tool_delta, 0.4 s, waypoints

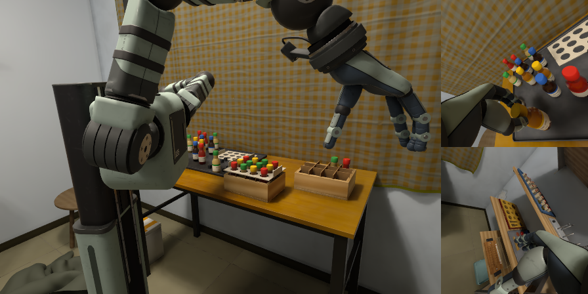R 193 92 333, 0 100 0, 100 0 -10, 81, tips 13 -10 103, 18 89 104, 3 90 105, -11 90 102. L -241 314 1375, 1 100 1, -12 1 -99, 20, tips 12 -23 104, 20 -56 105, 5 -56 105, -9 -34 49. Base. Camera 472, -1 27 96, 100 4 0

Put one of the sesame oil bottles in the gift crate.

R500500500500500500500 L560519432499499513485t501487496i499507498m500506498r500499499 B500500500
